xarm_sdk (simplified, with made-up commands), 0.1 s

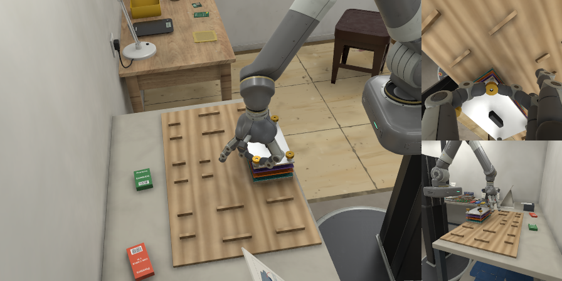R 499 108 97, 0 -1 -100, 86 -51 1, 18, tips 0 -22 157, 30 99 175, 0 19 159, -30 98 176. Base. Camera 560 1025 966, 6 -76 -65, -100 -2 -7
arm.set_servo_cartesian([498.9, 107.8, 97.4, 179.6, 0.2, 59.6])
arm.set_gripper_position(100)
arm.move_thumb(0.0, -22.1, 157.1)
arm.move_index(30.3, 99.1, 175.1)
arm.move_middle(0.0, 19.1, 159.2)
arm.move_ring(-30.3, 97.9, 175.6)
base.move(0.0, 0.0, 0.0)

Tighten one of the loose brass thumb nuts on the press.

arm.set_servo_cartesian([498.9, 107.5, 98.0, 179.7, 0.2, 58.7])
arm.set_gripper_position(102)
arm.move_thumb(0.0, -23.1, 157.1)
arm.move_index(30.3, 98.9, 175.2)
arm.move_middle(0.0, 20.1, 159.2)
arm.move_ring(-30.3, 97.8, 175.7)
base.move(-0.1, 0.0, 0.0)
